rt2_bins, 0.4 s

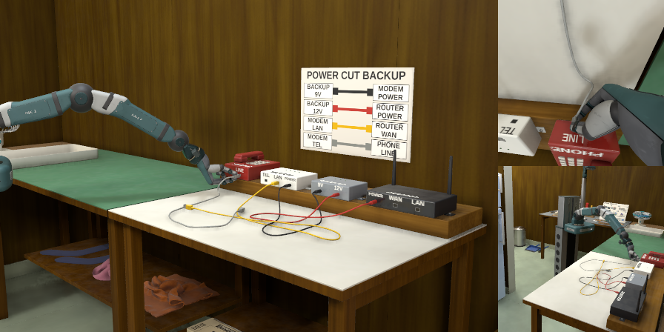R 884 -159 66, 94 -33 -10, -2 24 -97, 0, tips 16 37 124, 16 56 126, 7 45 63. Base. Camera 73 -1992 453, 42 89 -17, 90 -43 -1

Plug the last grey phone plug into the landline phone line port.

0 130 127 128 128 128 128 253 128 128 128 128 128 128 128 128 128 128 128 128
